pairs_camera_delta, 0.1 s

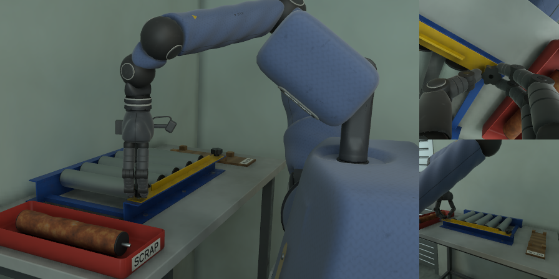R -164 107 1056, -3 98 21, 3 21 -98, 23, tips 0 -23 176, 15 22 177, -15 21 177. Base. Camera 416, 3 -98 -21

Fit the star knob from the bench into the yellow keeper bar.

position x=+2 y=+2 z=+0 rotation rx=-0.8 ry=+23.0 rz=+4.9 grip=-15 thumb thumb_x=+0 thumb_y=+23 thumb_z=-10 index index_x=+0 index_y=-19 index_z=-7 middle middle_x=+0 middle_y=-19 middle_z=-7 | base forward=+0 left=+0 turn_left=+0.0
